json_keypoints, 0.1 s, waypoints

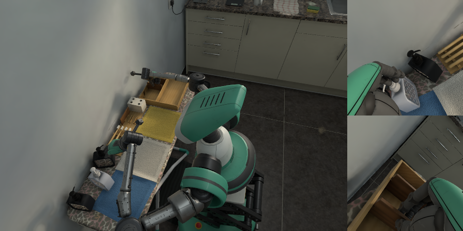R 601 -557 823, -4 -7 -100, 6 -100 6, 2, tips 15 38 125, 22 54 126, 4 54 125, -12 53 121, -27 49 109. L 485 120 992, 0 0 -100, -100 0 0, 96, tips 15 12 123, 21 -106 124, 4 -106 125, -13 -107 122, -28 -104 102. Base. Camera 48 551 1903, 23 -61 -76, -95 -30 -5
{"right": {"points": [606.0, -548.7, 942.9, 600.5, -546.1, 822.6, 601.7, -567.5, 824.0], "thumb": [15.2, 37.6, 124.5], "index": [21.7, 53.9, 126.3], "middle": [4.4, 54.3, 125.5], "ring": [-12.1, 53.1, 121.1], "little": [-27.0, 49.4, 109.0]}, "left": {"points": [485.2, 119.8, 1112.5, 427.2, 119.9, 992.5, 543.2, 119.9, 992.4], "thumb": [15.1, 12.0, 123.1], "index": [21.1, -105.7, 124.2], "middle": [4.0, -106.2, 125.3], "ring": [-12.5, -106.9, 121.6], "little": [-28.1, -104.4, 102.2]}, "base": [0.0, 0.0, 0.000]}

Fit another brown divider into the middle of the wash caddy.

{"right": {"points": [606.0, -548.9, 938.4, 600.5, -546.8, 818.1, 601.5, -566.7, 819.4], "thumb": [18.0, 50.4, 120.4], "index": [20.1, 41.8, 121.2], "middle": [4.6, 52.1, 124.1], "ring": [-11.9, 51.8, 120.6], "little": [-26.9, 49.3, 108.9]}, "left": {"points": [485.7, 120.1, 1112.2, 427.6, 120.1, 992.2, 543.6, 120.2, 992.2]}}
